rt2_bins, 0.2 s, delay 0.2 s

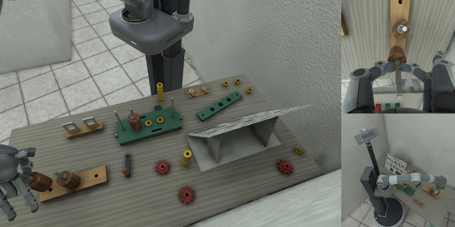R 751 169 171, 4 5 -100, 51 86 6, 6, tips 0 -17 157, 30 102 174, 0 12 159, -30 106 171. Base. Camera 540 627 781, -42 -38 -83, -67 74 0

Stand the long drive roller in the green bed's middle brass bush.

0 94 125 139 128 128 130 255 128 128 128 128 128 128 128 128 128 128 130 127 128 128 128
